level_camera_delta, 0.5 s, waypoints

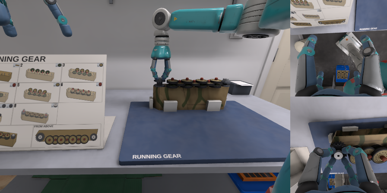R 65 108 525, -1 100 -1, 68 0 -73, 26, tips 0 -19 123, 20 0 123, 0 20 123, -19 0 123. L -193 -34 190, 0 100 0, 73 0 68, 126, tips 0 73 123, 73 0 123, 0 -73 123, -73 0 123. Base. Head -43 21. Camera 1078, 0 36 93, 100 0 0

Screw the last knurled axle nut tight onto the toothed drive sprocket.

R500500499502382501499t500501500i500500500m500500500r501500500 L500500500 B500500500
